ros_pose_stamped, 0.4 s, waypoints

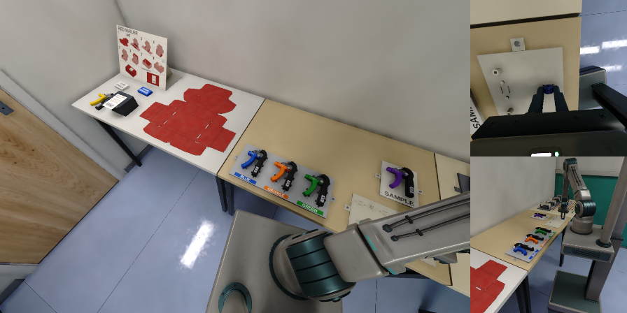R 255 -438 844, 0 -1 -100, -98 19 0, 20. Base. Camera -9 170 1563, 53 16 -84, 29 -96 0
pose: {position: {x: 0.2555, y: -0.4378, z: 0.8443}, orientation: {x: 0.637, y: -0.771, z: 0.003, w: 0.003}}
gripper: {position: 0.0195}
base: {forward: 0.0000, left: 0.0000, turn_left: 0.000}

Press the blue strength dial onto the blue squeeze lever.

pose: {position: {x: 0.2640, y: -0.4114, z: 0.8873}, orientation: {x: 0.640, y: -0.768, z: 0.001, w: 0.007}}
gripper: {position: 0.0000}
